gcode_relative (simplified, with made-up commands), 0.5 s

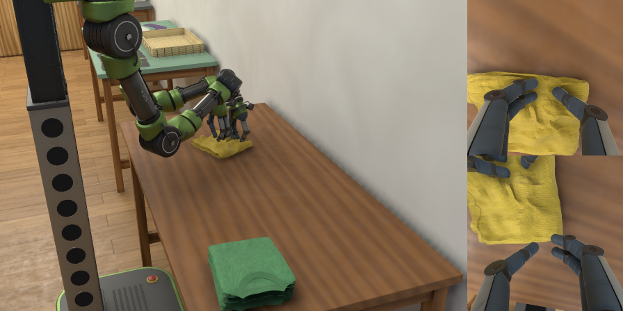R 451 85 87, 0 1 -100, 36 -93 -1, 19, tips 0 -19 145, 12 17 147, -12 17 147. L 560 172 25, 0 0 -100, 35 -94 0, 22, tips 0 20 145, 12 -19 146, -12 -19 146. Base. Camera -49 -1675 876, 27 86 -43, 95 -31 -3

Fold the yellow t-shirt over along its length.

T1 G91 G1 X4.8 Y-11.7 Z-6.3 A5.6 B1.1 C0.7 S18.6
T2 G91 G1 X1.1 Y-1.4 Z28.5 A2.4 B0.9 C0.5 S22.7
